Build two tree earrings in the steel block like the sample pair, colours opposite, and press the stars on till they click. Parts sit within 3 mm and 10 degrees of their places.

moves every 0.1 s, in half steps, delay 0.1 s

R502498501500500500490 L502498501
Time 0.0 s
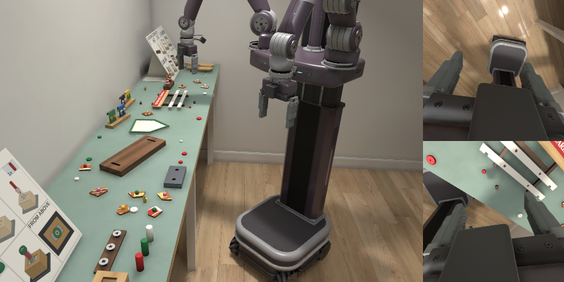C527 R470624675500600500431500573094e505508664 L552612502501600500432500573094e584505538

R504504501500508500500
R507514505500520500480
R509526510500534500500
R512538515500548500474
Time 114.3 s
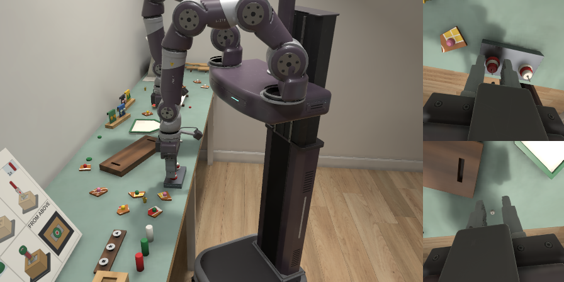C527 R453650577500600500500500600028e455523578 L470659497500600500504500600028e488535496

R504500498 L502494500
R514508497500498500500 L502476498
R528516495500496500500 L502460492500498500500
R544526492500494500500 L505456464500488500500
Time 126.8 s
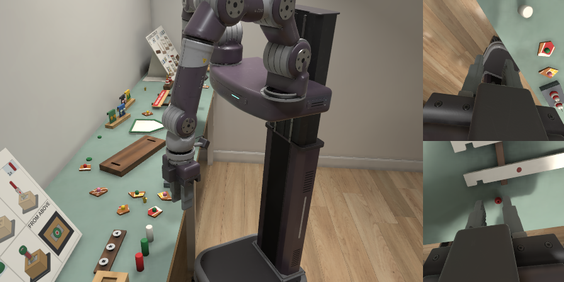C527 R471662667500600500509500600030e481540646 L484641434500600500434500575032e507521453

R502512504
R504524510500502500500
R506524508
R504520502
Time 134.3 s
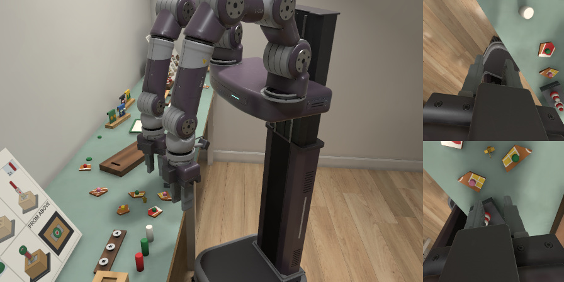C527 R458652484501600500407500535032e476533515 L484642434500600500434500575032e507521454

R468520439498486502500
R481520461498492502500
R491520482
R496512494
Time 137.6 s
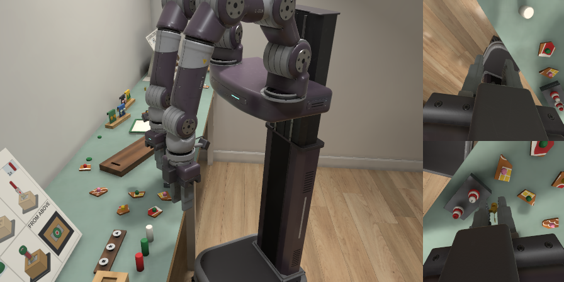C527 R465647487500600500437500422016e480528516 L485641434500600500434500575032e507521454

R531506539500430500500
R523510531500444500500
R513516520500466500500
R508518512500482500500
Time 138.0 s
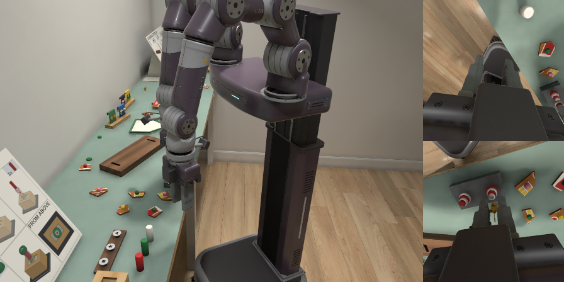C527 R472649496500600500489500401016e482526517 L485641434500600500434500575032e507521454

R504510504
R504504504500498500500
R502500504
hold
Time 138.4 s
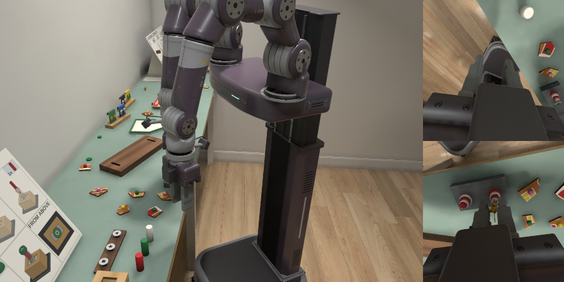C527 R472651497500600500494500400016e482528517 L485642434500600500434500575032e507521454

R500498502
R500500500
R498502500
R498504500
R500506502
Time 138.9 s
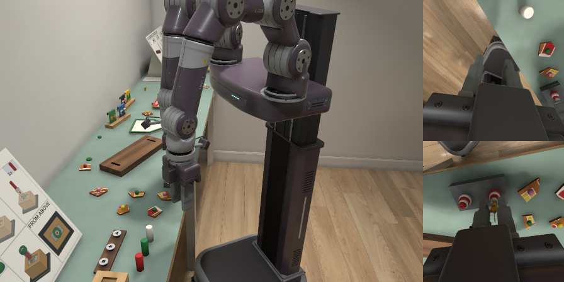C527 R472651496500600500494500400016e482528516 L485641434500600500434500575032e507521454

R502506502
R502506502
hold
hold
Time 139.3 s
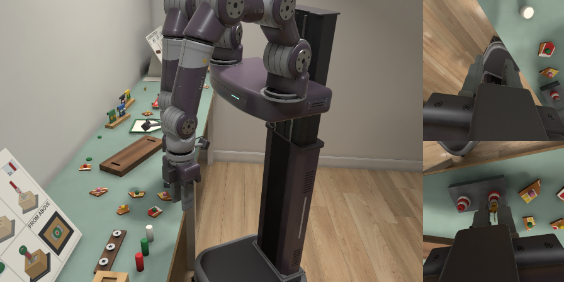C527 R472653496500600500494500400016e481530516 L485641434500600500434500575032e507521454

hold
R500500502
R500502502
R502504502
R502504502
R502508504
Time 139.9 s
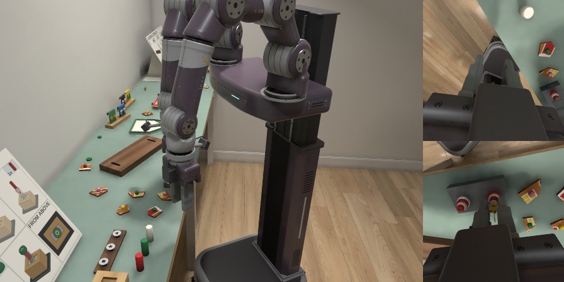C527 R472654496500600500494500400016e481530516 L485641434500600500434500575032e507521454

R500510504e494508490 Le502502500
hold
hold
R502508504
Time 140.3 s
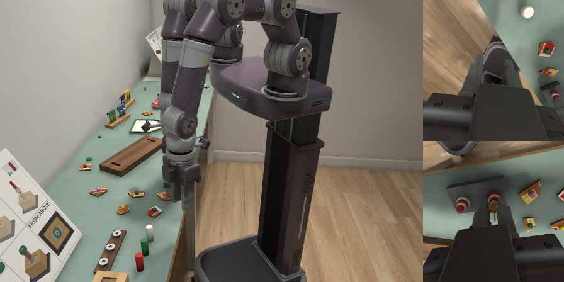C527 R472654496500600500494500400016e481531515 L485641434500600500434500575032e508521454

hold
hold
R502502504
R502500504500500500513
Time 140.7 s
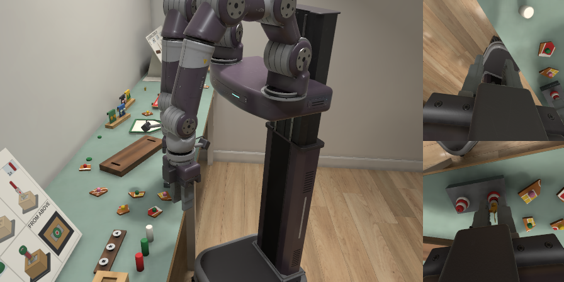C527 R472654496500600500494500400016e481531515 L485641434500600500434500575032e508522454

R502498504
hold
hold
R502494502
R500478502
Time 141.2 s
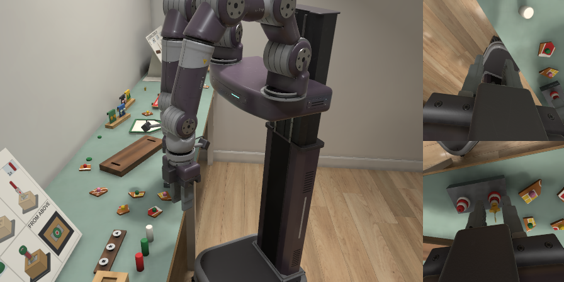C527 R472654496500600500494500400029e481530515 L485641434500600500434500575032e508521454

R500456502
R504428504500502500500
R508406510502508500513 L500498506
R507394528502532500500 L493498518500504500500
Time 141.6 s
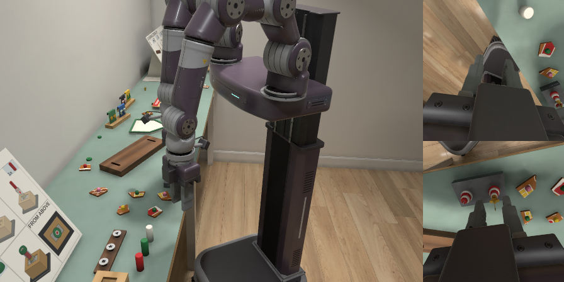C527 R472644496500600500493499400029e483522518 L484642434500600500434500575032e508521454

R500392550500556500521 L487498534500510500500
R492410566500576500500 L476498555500518500500
R485436576502590498514 L467498573500526500500
R479458575502594498500 L461498585500530500500
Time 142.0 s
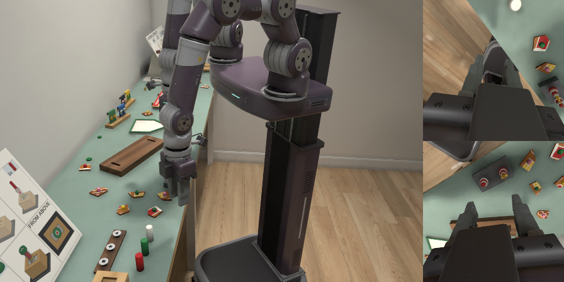C527 R472622506499600499456499410057e487503532 L481642441500600500440500580032e505521458

R475470573502594500514 L457498593500534502500
R473480571502594500500 L457498597502534502500
R473486571502594500509 L459496593502532500500
R472490569502596500500 L463498581502528500500
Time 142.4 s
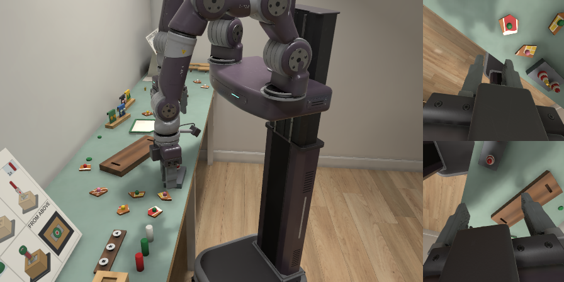C527 R467616520500600499412499453085e485495545 L473642458500600499459501591032e498521471

R472496569502596500500 L470498565502524502500
R470500567502594500500 L480498545502516502500
R468500563502592500500 L489498528502510500500
R466502563502592500500 L496498514
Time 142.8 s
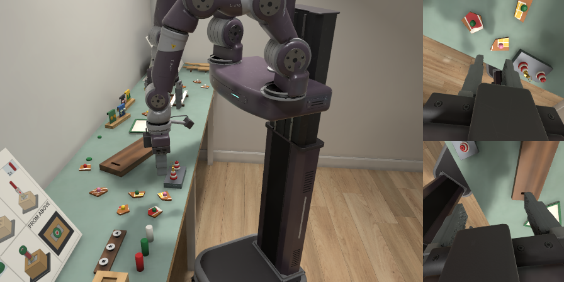C527 R461614535500600500403500523094e481493554 L466641474500600500477500597032e495521481

R464506561502592500500
R464508553502578500500
R468506543502562502500 L500500500
R475504529502544502500
